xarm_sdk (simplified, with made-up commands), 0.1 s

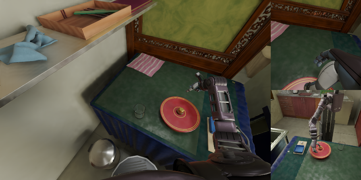R 501 -438 189, 23 44 -87, 57 -79 -25, 52, tips 13 7 105, 20 72 105, 5 72 105, -9 33 56, -18 33 50. Base. Camera 125 -15 724, 62 -9 -78, -15 -99 0
arm.set_servo_cartesian([500.6, -437.8, 189.3, -164.2, -25.4, 28.8])
arm.set_gripper_position(552)
arm.move_thumb(12.8, 7.1, 104.7)
arm.move_index(19.6, 72.4, 105.2)
arm.move_middle(5.4, 71.8, 105.4)
arm.move_ring(-8.7, 33.3, 56.0)
arm.move_little(-18.3, 32.6, 50.5)
base.move(0.0, 0.0, 0.0)

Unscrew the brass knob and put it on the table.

arm.set_servo_cartesian([460.2, -409.4, 175.0, -170.4, -15.6, 31.5])
arm.set_gripper_position(483)
arm.move_thumb(12.8, 11.8, 104.6)
arm.move_index(19.6, 68.9, 105.2)
arm.move_middle(5.4, 68.9, 105.4)
arm.move_ring(-8.7, 33.3, 55.5)
arm.move_little(-17.9, 32.9, 50.8)
